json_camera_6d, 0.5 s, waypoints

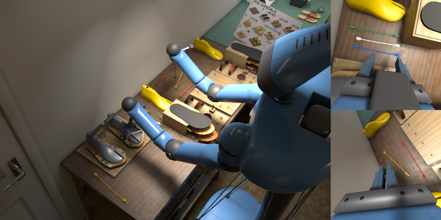R 89 -308 1932, 21 4 98, 52 84 -15, 11. L -115 38 1797, 27 29 92, 82 43 -38, 60. Base. Camera 2285, 0 -67 -75
{"right": {"position": [0.089, -0.308, 1.932], "rotation": [0.825, -0.544, -0.154, 0.525, 0.838, -0.151], "gripper": 0.011}, "left": {"position": [-0.115, 0.038, 1.797], "rotation": [0.506, -0.853, 0.124, 0.819, 0.430, -0.381], "gripper": 0.060}, "base": [0.000, 0.000, 0.000]}

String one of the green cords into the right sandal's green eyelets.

{"right": {"position": [-0.001, -0.238, 1.801], "rotation": [0.862, -0.483, 0.153, 0.486, 0.874, 0.024], "gripper": 0.000}, "left": {"position": [-0.115, 0.038, 1.797], "rotation": [0.506, -0.853, 0.124, 0.819, 0.430, -0.380], "gripper": 0.060}, "base": [0.000, 0.000, 0.000]}
